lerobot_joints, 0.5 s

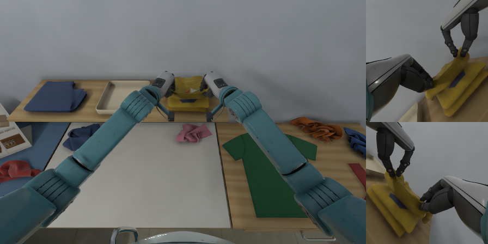R joints 30 17 -34 95 5 -39 25, 600 -82 445, 58 21 -79, 74 27 61, 3, tips 16 34 126, 23 51 126, 4 54 127. L joints 34 14 -41 93 -3 -41 35, 599 40 448, 58 -21 -79, -74 26 -62, 0, tips 13 -35 125, 18 -50 125, 5 -51 126. Torso joints 602. Base. Head 0 50. Camera 90 0 856, 65 0 -76, 0 -100 0
{"right_j1.pos": 30.1, "right_j2.pos": 16.7, "right_j3.pos": -33.6, "right_j4.pos": 95.2, "right_j5.pos": 5.3, "right_j6.pos": -39.1, "right_j7.pos": 24.8, "right_grip.pos": 3, "right_thumb_x.pos": 15.9, "right_thumb_y.pos": 33.9, "right_thumb_z.pos": 125.6, "right_index_x.pos": 23.4, "right_index_y.pos": 50.7, "right_index_z.pos": 125.8, "right_middle_x.pos": 3.6, "right_middle_y.pos": 53.7, "right_middle_z.pos": 127.2, "left_j1.pos": 33.9, "left_j2.pos": 13.9, "left_j3.pos": -40.6, "left_j4.pos": 92.8, "left_j5.pos": -2.7, "left_j6.pos": -41.1, "left_j7.pos": 34.6, "left_grip.pos": 0, "left_thumb_x.pos": 12.9, "left_thumb_y.pos": -34.8, "left_thumb_z.pos": 125.0, "left_index_x.pos": 17.6, "left_index_y.pos": -49.7, "left_index_z.pos": 125.2, "left_middle_x.pos": 4.7, "left_middle_y.pos": -50.8, "left_middle_z.pos": 126.1, "t1.pos": 602.4, "forward.pos": 0.0, "left.pos": 0.0, "turn_left.pos": 0.0, "pan.pos": 0.0, "tilt.pos": 49.7}

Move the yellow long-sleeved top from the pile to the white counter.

{"right_j1.pos": 36.2, "right_j2.pos": 16.7, "right_j3.pos": -33.7, "right_j4.pos": 94.7, "right_j5.pos": 9.5, "right_j6.pos": -43.5, "right_j7.pos": 23.7, "right_grip.pos": 0, "right_thumb_x.pos": 17.8, "right_thumb_y.pos": 58.9, "right_thumb_z.pos": 116.6, "right_index_x.pos": 19.9, "right_index_y.pos": 37.1, "right_index_z.pos": 119.9, "right_middle_x.pos": 4.1, "right_middle_y.pos": 43.5, "right_middle_z.pos": 121.9, "left_j1.pos": 40.7, "left_j2.pos": 14.6, "left_j3.pos": -42.0, "left_j4.pos": 92.2, "left_j5.pos": 2.2, "left_j6.pos": -44.9, "left_j7.pos": 34.5, "left_grip.pos": 0, "left_thumb_x.pos": 16.9, "left_thumb_y.pos": -58.3, "left_thumb_z.pos": 116.3, "left_index_x.pos": 19.7, "left_index_y.pos": -34.2, "left_index_z.pos": 118.5, "left_middle_x.pos": 4.9, "left_middle_y.pos": -42.2, "left_middle_z.pos": 121.5, "t1.pos": 601.9, "forward.pos": -0.1, "left.pos": 0.2, "turn_left.pos": 0.0, "pan.pos": -0.1, "tilt.pos": 49.5}
